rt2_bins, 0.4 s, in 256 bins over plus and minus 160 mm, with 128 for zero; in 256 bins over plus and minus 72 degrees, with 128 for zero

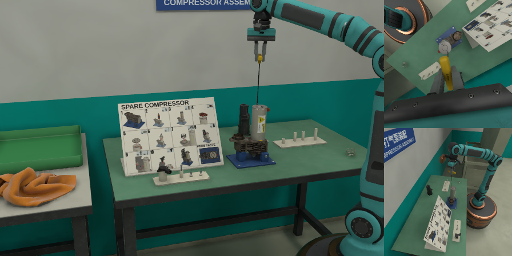R 548 185 1185, 1 0 -100, 53 85 0, 17. Camera -814 1163 1444, 85 -42 -32, -44 -90 0

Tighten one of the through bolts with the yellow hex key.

0 129 128 128 128 128 45 254
